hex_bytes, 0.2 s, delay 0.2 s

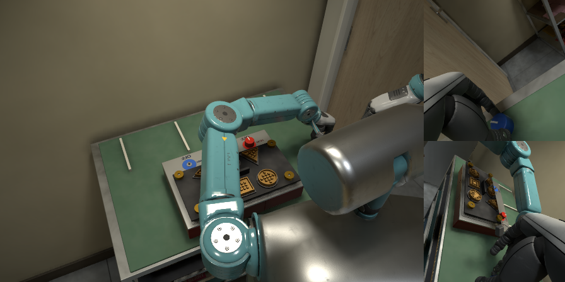R 405 637 615, 1 100 0, -98 1 22, 24, tips 15 20 124, 15 74 125, 6 44 74. L 331 835 771, 0 100 0, -83 0 -55, 10, tips 15 -29 124, 15 -65 125, 6 -44 71. Base. Camera 1683, -2 73 68, 100 3 0

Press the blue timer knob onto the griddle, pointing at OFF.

800800800800800800C088008008008008008008008008007FE8016307F580979BFFF8008008008008008008017FF7E5800800800
